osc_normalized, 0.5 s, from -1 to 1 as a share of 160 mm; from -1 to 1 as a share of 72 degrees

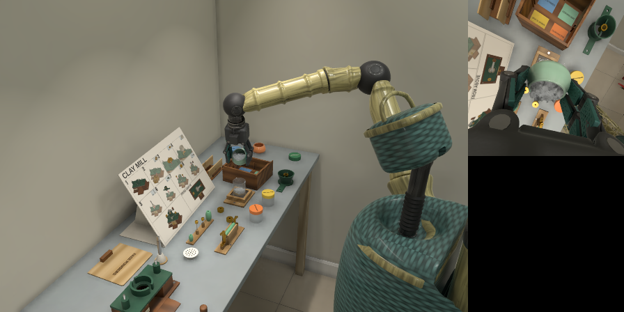R 748 -202 205, 7 -15 -99, -93 -37 -1, 66. Camera -162 896 956, 58 -67 -46, -77 -64 -2

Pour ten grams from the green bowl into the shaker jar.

[-0.336, 0.654, 0.024, 0.131, 0.074, 0.200, 0.10]
